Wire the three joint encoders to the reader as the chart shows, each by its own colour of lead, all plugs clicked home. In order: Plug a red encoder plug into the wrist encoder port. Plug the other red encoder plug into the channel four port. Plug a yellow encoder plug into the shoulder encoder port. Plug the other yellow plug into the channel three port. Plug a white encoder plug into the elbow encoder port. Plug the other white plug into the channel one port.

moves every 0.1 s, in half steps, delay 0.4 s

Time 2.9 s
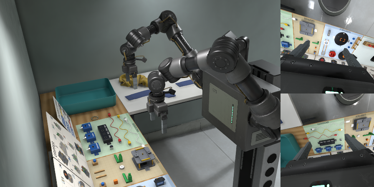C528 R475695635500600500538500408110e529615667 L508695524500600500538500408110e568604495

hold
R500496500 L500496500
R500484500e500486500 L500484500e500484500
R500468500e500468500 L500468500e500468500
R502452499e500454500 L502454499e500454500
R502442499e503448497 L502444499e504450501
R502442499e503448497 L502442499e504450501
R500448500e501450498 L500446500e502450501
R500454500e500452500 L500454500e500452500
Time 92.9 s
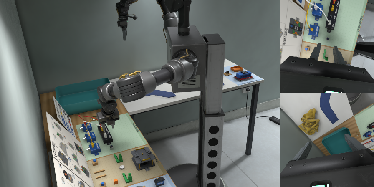C528 R462665768500600500500500400110e524584777 L441733584487592537594500534040e482641513

hold
hold
hold
hold
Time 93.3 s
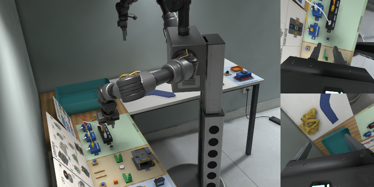C528 R461665768500600500500500400110e524584777 L441733584487592537594500534040e482641513

hold
hold
hold
hold
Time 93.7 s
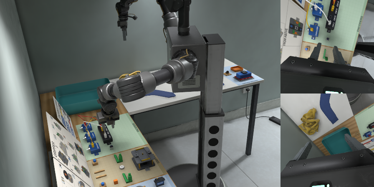C528 R461665768500600500500500400110e524584777 L441733584487592537594500534040e482641513

done
